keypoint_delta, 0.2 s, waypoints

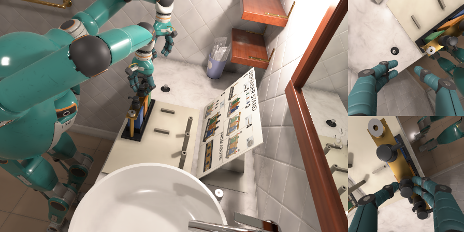R -53 609 792, 0 100 0, -82 0 57, 27, tips 0 -23 145, 12 21 147, -12 21 147. L 7 546 983, 1 100 -1, -77 0 -64, 34, tips 0 26 145, 12 -25 147, -12 -25 146. Base. Camera 773, 8 68 73, 99 -12 0

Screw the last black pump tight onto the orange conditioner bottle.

R500464502513500533487500467t500497500i500504500m500503500 L501500500502500504495500498t500500500i500501500m500500500 B500500500
